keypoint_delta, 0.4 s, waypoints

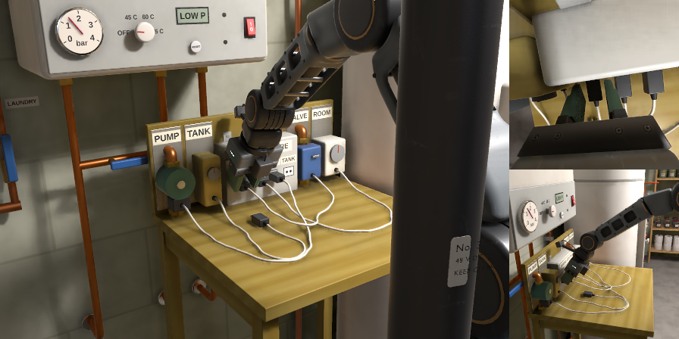R -32 319 964, -29 84 46, 85 0 53, 33. Camera 383, -1 30 96, 100 3 0

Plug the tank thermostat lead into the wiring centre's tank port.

R508478475501501502501501501
